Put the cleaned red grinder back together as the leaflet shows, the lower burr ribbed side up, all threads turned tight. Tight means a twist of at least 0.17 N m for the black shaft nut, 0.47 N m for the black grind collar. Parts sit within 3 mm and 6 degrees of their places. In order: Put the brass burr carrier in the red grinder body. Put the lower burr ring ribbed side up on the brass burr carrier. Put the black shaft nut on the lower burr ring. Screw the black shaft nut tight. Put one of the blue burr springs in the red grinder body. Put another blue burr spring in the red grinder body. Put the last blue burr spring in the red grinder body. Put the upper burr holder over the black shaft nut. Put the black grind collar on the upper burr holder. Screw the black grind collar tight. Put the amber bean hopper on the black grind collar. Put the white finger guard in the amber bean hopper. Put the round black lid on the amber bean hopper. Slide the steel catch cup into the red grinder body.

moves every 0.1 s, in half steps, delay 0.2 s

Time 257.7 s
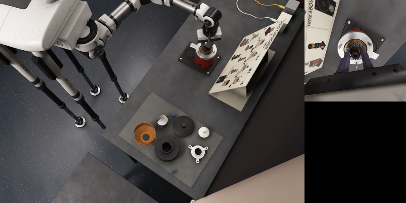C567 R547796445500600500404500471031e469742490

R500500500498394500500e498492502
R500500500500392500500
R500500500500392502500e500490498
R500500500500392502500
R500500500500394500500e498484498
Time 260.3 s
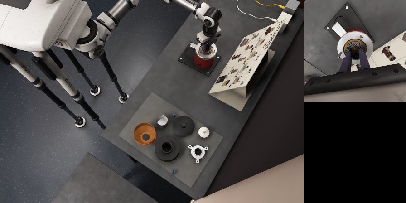C567 R547796445500600500587500550022e468733489

R500500500500582500500
R500500500500602500500
R500500500500606500500e502514502
R500500500500608500500
R500500500500608500500e500510502
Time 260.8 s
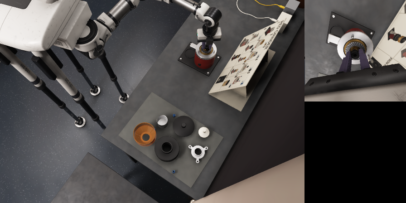C567 R547796445500600500597500475021e468735489

R500500500500606500500
R500500500500606498500e500508502
R500500500500608498500
R500500500500608500500
R500500500500608500500e502508500
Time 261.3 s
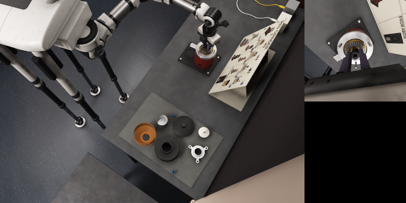C567 R547797445500600500535500406021e468738490

R500500500500608500500
R500500500500606500500
R500500500500606500500e500510502
R500500500500608498500
R500500500500608498500e500506502
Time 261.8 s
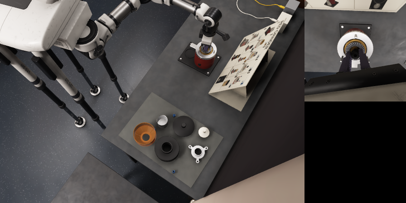C567 R547797446500600500452500412021e469741490

R500500500500608500500
R500500500500608500500e500504500
R500500500500606500500
R500500500500606498500e500506502
R500500500500608500500
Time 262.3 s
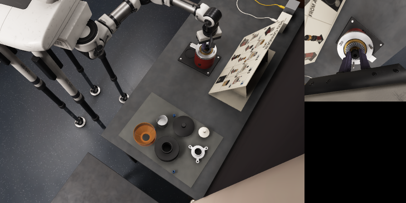C567 R547797446500600500400500499021e469743490

R500500500500608500500e500502500
R500500500500608500500
R500500500500606500500e500504500
R500500500500606500500
R500500500500608498500e500500500
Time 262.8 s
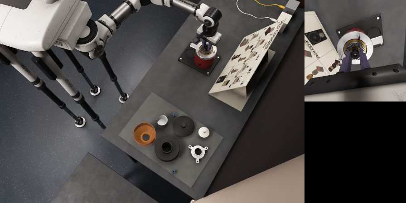C567 R547797446500600500442500582021e469745490

R500500500500608498500
R500500500500600500500
R500500500500564500500
R500500500500526500500
hold
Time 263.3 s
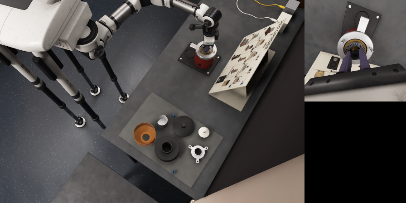C567 R547797446500600500514500599021e469746490

hold
R500500500500500500510
R500500500500500500509
hold
hold
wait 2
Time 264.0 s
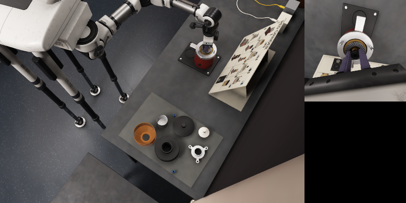C567 R547797446500600500516500599031e469746490

R500500500500492500500e500492500
R500500500500456500500e500490500
R500498500500418500500
R500500500500398500500e500498500
R500500500500394500500
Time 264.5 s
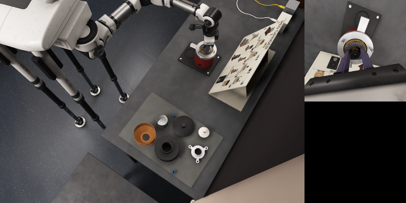C567 R547797446500600500477500597030e469745490

R500500500500392500500e500490498
R500500500500392500500
R500498500500392500500e500494500
R500498500500394500500e500492500
R500500500500394500500
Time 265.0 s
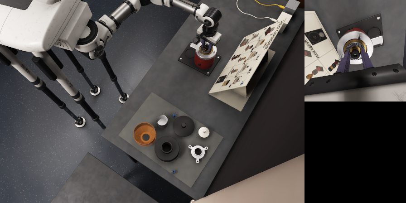C567 R547796445500600500411500545030e469744490

R500502500500392500500e500492498
R500500500500392500500
R500500500500394500500e498488500
R500500500498394500500
R500500500498392500500
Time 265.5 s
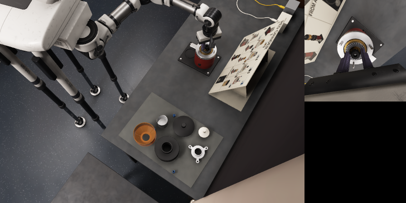C567 R547797445500600500412500453030e469742490

R500500500500392500500e500490498
R500500500500394500500
R500500500500394500500e500488498
R500500500498392502500
R500498498498392500500e500488498
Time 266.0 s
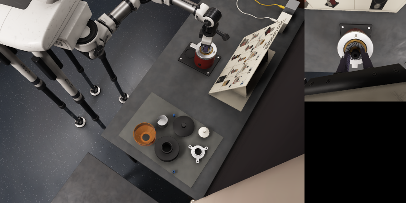C567 R547797446501600500488500401030e469740490

R500500500500392500500
R500500500500394500500e498484498
R500502500500394502500
R500500500500392500500e498486498
R500500500500392500500
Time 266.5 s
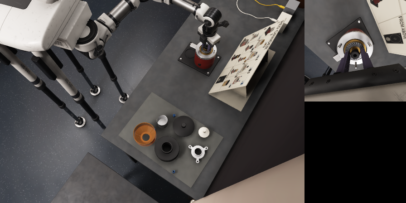C567 R547797445500600500574500433030e469737489

R500498500500394500500e498486498
R500500500498394500500
R500500500498392500500e496484499
R500500502500400500500
R500498500500436500500
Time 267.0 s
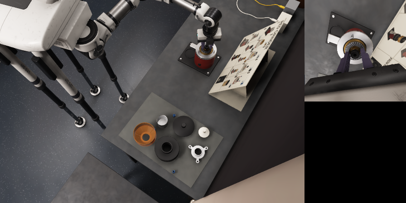C567 R547797445500600500595500532030e468734489

R500500500500474500500
hold
R500500500500500500470
hold
hold
hold
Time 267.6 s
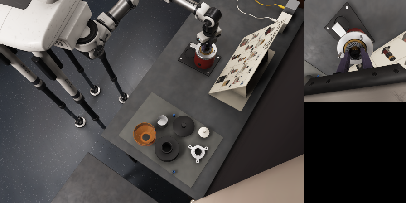C567 R547796445500600500586500550030e468733489

hold
hold
R500500500500508500500
R500500500500544500500e500500500
R500500500500582500500
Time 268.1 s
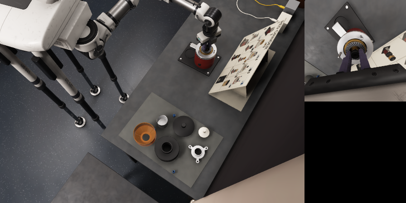C567 R547796445500600500589500546022e468733489

R500500500500602500500
R500500500500606500500e502514502
R500500500500608500500
R500500500500608500500e502508500
R500500500500606500500
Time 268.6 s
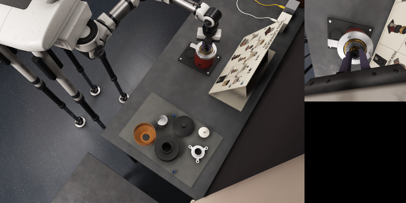C567 R547797445500600500594500466022e468736489

R500500500500606498500
R502500500500608498500e502514502
R502500500500608500500
R502500500500608500500e500504500
R502500500500606498500
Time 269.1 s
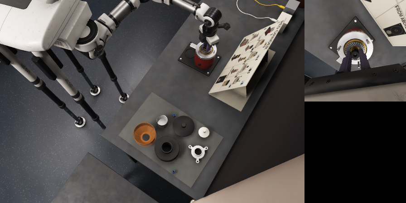C567 R547797445500600500526500403022e469740490

R502500500500606498500
R502500500500608500500e500510502
R502500500500608500500
R500500498500608498500e500506502
R500500498500606498500
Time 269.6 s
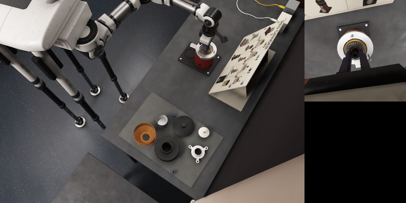C567 R547797446500600500435500424022e469742490

R500500498500608500500e500504500
R500500500500608500500
R500500500500608500500e500502500
R500500500500606500500
R500500498500606500500e500504500
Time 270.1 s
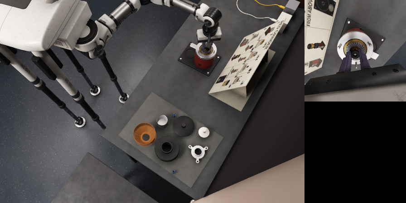C567 R547797446500600500400500509022e469744490

R500500498500608500500
R500500498500608500500e500504500
R500500500500608498500
R500500500500608498500e500500500
R500500500500608500500
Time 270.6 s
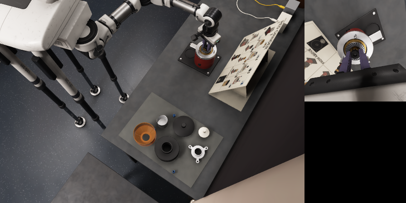C567 R547797446500600500451500587022e469745490

R500500500500600500500
R500500500500564500500e500500500
hold
R500500500500504500500
hold
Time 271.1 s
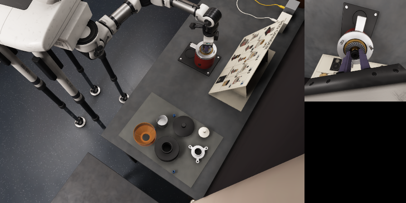C567 R547797446500600500516500599022e469745490

hold
R500500500500500500510
R500500500500500500509
hold
hold
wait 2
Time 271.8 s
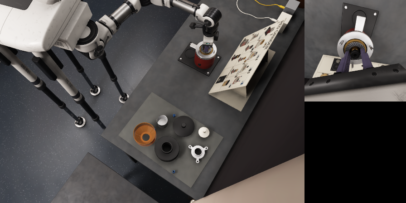C567 R547797446500600500516500599031e469745490

R500500500500492500500
R500500500500456500500
R500500500500418500500e500496500
R500500500500398500500
R500500500500394500500e500494500
R500502500500394500500
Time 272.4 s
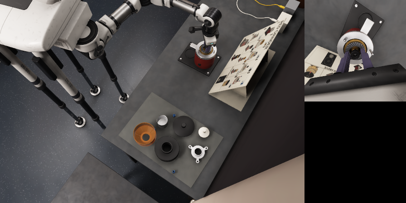C567 R547797446500600500468500595031e469745490

R500500500500392500500e500494500
R500500500500392500500
R500500500500392500500e498488500
R500500500500394500500
R500500500500394500500
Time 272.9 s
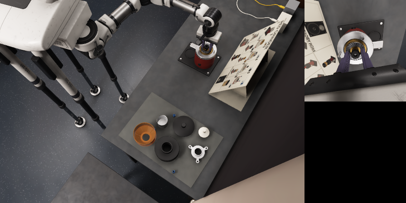C567 R547797445500600500402500518031e469744490

R500500500498392500500e500492500
R500500500498392500500
R500498500500392500500
R500500500500394500500e500490498
R500500500500394500500
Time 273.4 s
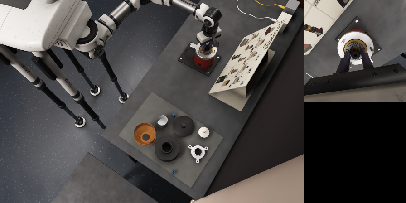C567 R547797445500600500429500430031e469742490

R500500500500392500500e500490498
R500500500498392502500
R500500500498394500500e500488498
R500500500500394500500
R500500500500392500500e500488498
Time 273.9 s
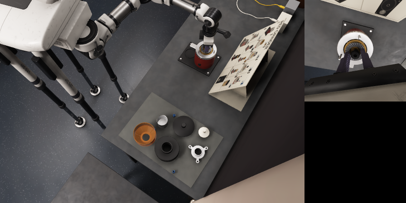C567 R547797446500600500507500400031e469740490

R500500500500392502500
R500500500500392500500e498484498
R500500500500394500500
R500500500498394500500
R500500500498392500500e498488500
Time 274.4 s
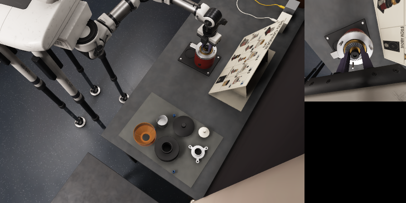C567 R547797445500600500590500457031e469737489

R500500500500392500500
R500498500500394500500e498484498
R500500500500400500500
R500500502500436500500
R498500500500474500500
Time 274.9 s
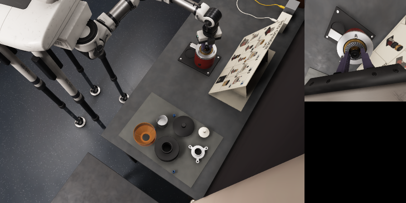C567 R547797445500600500592500540031e468734489

hold
R500500500500500500469
hold
hold
hold
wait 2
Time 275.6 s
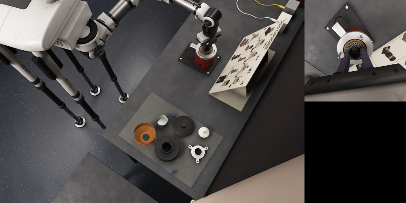C567 R547797445500600500587500550022e468734489

R500500500500508500500e498494500
R500500500500546500500
R500500500500588500500e500508502
R500500500500610500500
R500500500500614500500e502514502
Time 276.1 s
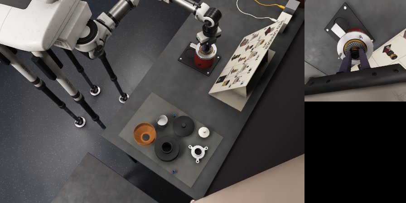C567 R547797445500600500595500531022e468734489

R500500500500614500500
R500500500500614500500e502514502
R500500500500614500500
R500500500500614500500e500510502
R500500500500616500500
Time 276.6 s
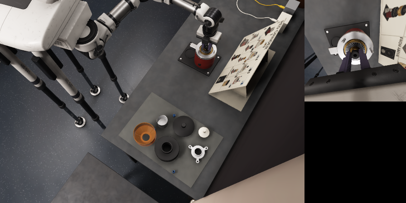C567 R547797445500600500576500435022e469738490

R500500500500616498500e502508500
R500500500500614498500
R500500500500614500500e500504500
R500500500500614500500
R500500500500614500500e500510502
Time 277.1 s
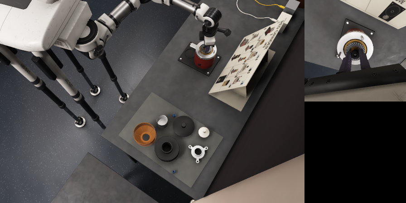C567 R547797446500600500483500401022e469741490

R500500500500616500500
R500500500500616500500e500502500
R500500500500614498500
R500500500500614498500
R500500500500614500500e500504500
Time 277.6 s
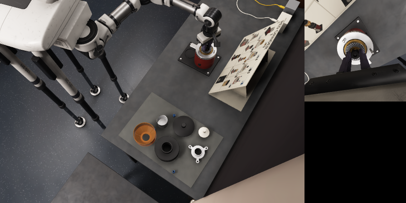C567 R547797446500600500407500464022e469743490

R500500500500612500500
R500500500500598498500
R500500500500578498500e500504502
R500500500500560500500
R500500500500544500500
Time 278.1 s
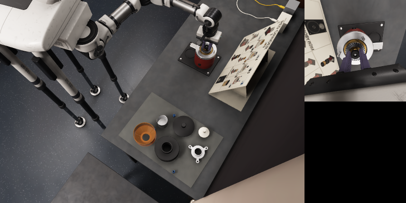C567 R547797446500600500419500558022e469745490

R500500498500526500500
hold
hold
hold
hold
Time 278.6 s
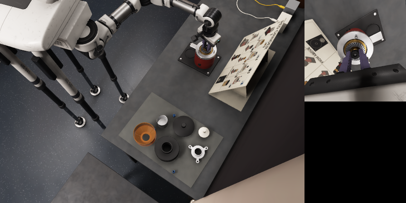C567 R547797446500600500433500574021e469745490

hold
R500500498
hold
hold
R500500498500528500500
R500500498500550500500e500500500
R500500498500542500500
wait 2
